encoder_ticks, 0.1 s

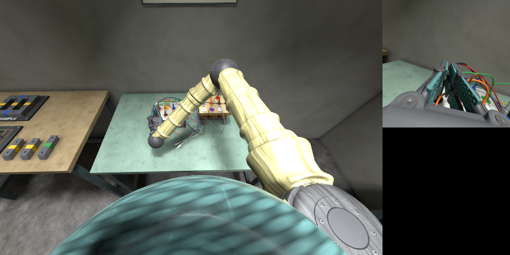R joints 89 11 45 103 -5 104 133, 797 19 158, 99 -15 6, -15 -99 2, 7. Torso joints 789. Base. Head -16 53. Camera 121 -21 809, 58 -17 -80, -28 -96 0
3059,2171,2564,3221,1992,3237,3558,7,789,0,0,2048,1866,2651

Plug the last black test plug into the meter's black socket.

3058,2170,2565,3220,1993,3234,3557,8,789,0,0,2048,1867,2650
